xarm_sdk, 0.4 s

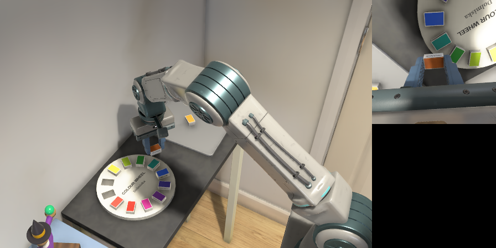R 579 -199 69, 0 -1 -100, 67 74 -1, 32. Base. Camera 170 610 1086, 25 -65 -72, -93 -36 0
arm.set_servo_cartesian([578.5, -198.8, 69.0, -179.4, 0.2, 138.0])
arm.set_gripper_position(250)
base.move(0.0, 0.0, 0.0)

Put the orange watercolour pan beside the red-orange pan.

arm.set_servo_cartesian([619.9, -104.7, 66.9, -179.4, 0.1, 137.3])
arm.set_gripper_position(228)
